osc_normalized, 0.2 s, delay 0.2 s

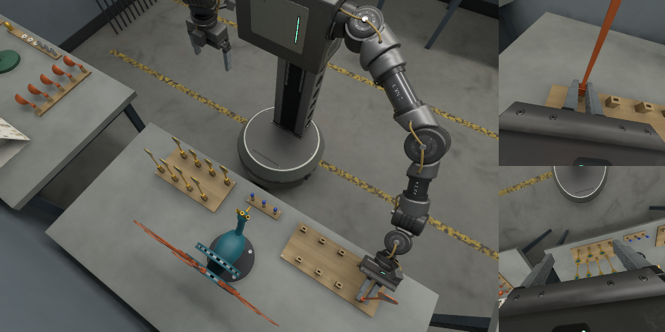R 381 -71 414, 0 0 -100, 0 100 0, 110. L 644 685 48, 88 4 -47, 4 -100 0, 13. Base. Camera 841 430 1031, -33 -28 -90, -59 81 -4

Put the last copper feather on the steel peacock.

[0.000, 0.000, 0.000, 0.000, 0.000, 0.000, -1.00, 0.000, 0.000, 0.059, 0.000, 0.000, 0.000, 0.84, 0.000, 0.000, 0.000]
